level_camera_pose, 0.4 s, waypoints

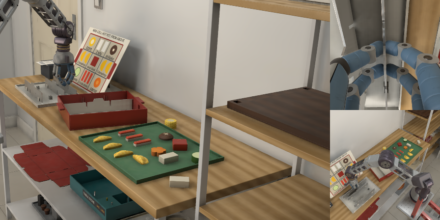R -451 606 2189, 0 100 1, 85 0 53, 0, tips 18 -6 145, 18 6 146, -18 6 146, -18 -6 146. Base. Camera 657, 1 31 95, 100 -4 0
R387652797500600501585500553000t500500500i500500500m500500500r500500500 B500500500

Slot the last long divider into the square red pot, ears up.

R388639797t500528481i500462470m500460470r500540469
